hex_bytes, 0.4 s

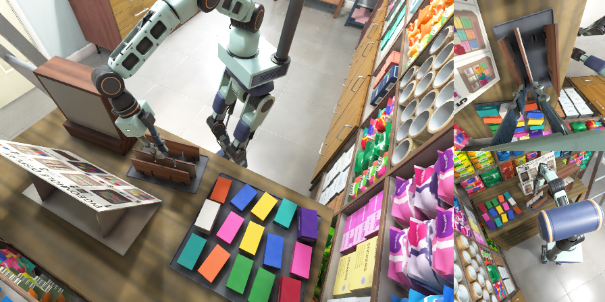R -181 662 456, 33 94 -9, 24 0 97, 19. Base. Camera 1656, 6 82 57, 100 -7 0

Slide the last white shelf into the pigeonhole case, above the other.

8A48419A6800800800DCB800800800
